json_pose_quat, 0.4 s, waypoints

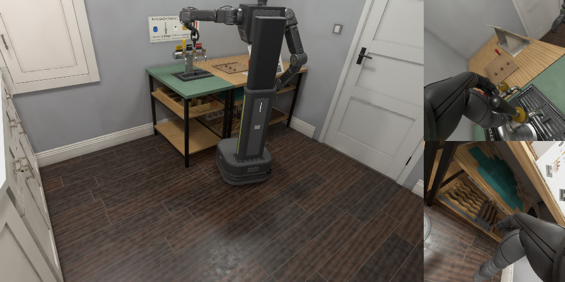R 164 -299 660, -7 -19 -98, 99 13 -10, 81, tips 13 -10 103, 18 89 104, 3 90 105, -11 90 102, -24 88 86. L 568 346 1083, 0 0 -100, -38 93 0, 37, tips 13 -14 104, 20 -64 106, 6 -64 106, -8 -34 51, -19 -34 46. Base. Camera -1662 829 1515, 80 -25 -55, -27 -96 5
{"right": {"position": [0.164, -0.299, 0.660], "rotation": [0.034, 0.651, 0.752, -0.094], "gripper": 0.081, "thumb": [0.013, -0.010, 0.103], "index": [0.018, 0.089, 0.104], "middle": [0.003, 0.090, 0.105], "ring": [-0.011, 0.090, 0.102], "little": [-0.024, 0.088, 0.086]}, "left": {"position": [0.568, 0.346, 1.083], "rotation": [0.002, -0.191, 0.982, -0.001], "gripper": 0.037, "thumb": [0.013, -0.014, 0.104], "index": [0.020, -0.064, 0.106], "middle": [0.006, -0.064, 0.106], "ring": [-0.008, -0.034, 0.051], "little": [-0.019, -0.034, 0.046]}, "base": [0.000, 0.000, 0.000]}

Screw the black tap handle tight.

{"right": {"position": [0.163, -0.299, 0.660]}, "left": {"position": [0.568, 0.348, 1.083], "rotation": [-0.002, -0.448, 0.894, 0.004], "thumb": [0.013, -0.015, 0.104], "ring": [-0.008, -0.034, 0.055], "little": [-0.017, -0.033, 0.050]}}
